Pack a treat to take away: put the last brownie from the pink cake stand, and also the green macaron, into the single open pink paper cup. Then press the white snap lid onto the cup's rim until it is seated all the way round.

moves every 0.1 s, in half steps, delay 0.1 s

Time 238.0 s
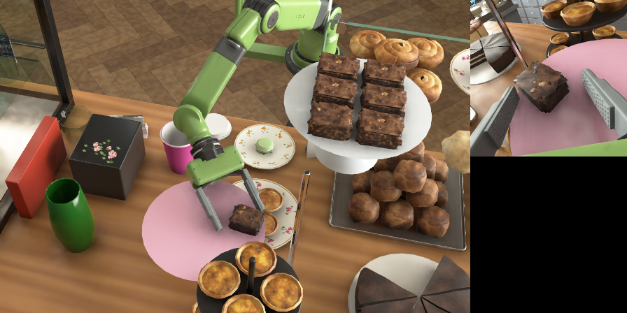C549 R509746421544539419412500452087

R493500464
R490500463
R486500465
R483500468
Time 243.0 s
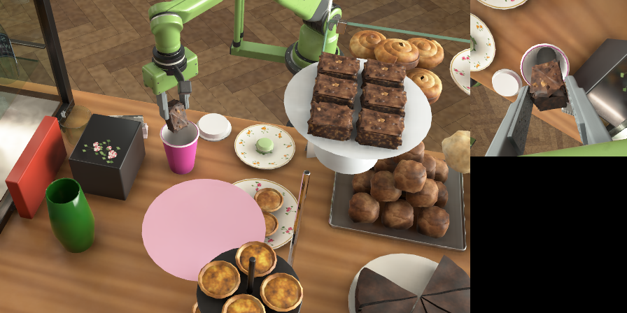C549 R472732484502600498423500436043

hold
R500500500
hold
R500504500501500502500
R502510499503500503500
R504518499506500504500
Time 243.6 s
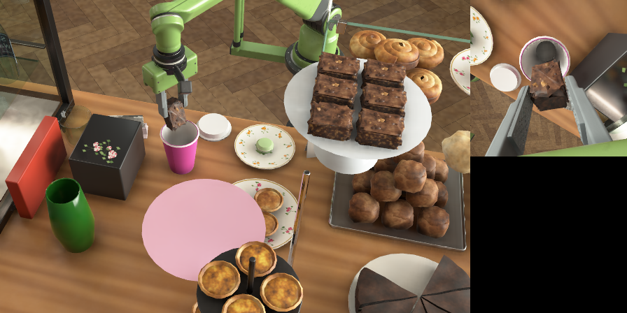C549 R472732485500600500423500436043

R504528499507500506500
R504538499509500507500
R504540499510500509500
R504540499510500509500
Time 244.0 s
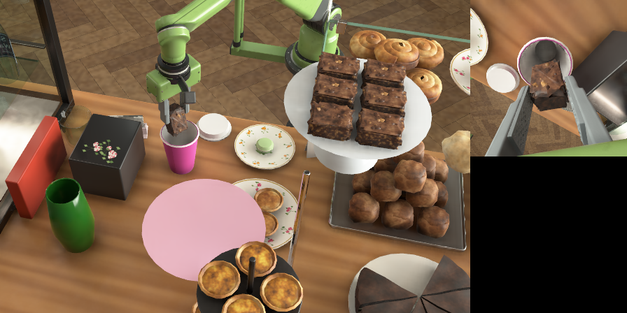C549 R472737485496600504424500436043

R502534499509500507500
R500528500508502505500
R499522498506500504500
R502514499503500503500
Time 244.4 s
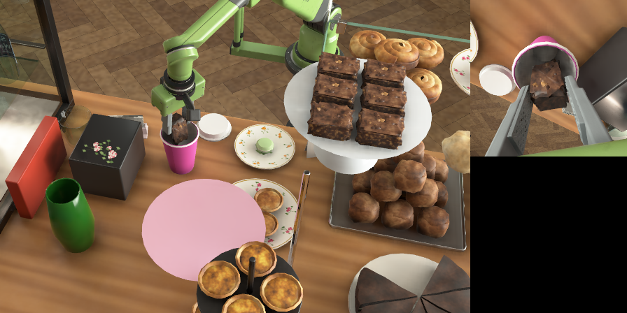C549 R473744484491599511423500436043

hold
R500500500
hold
hold
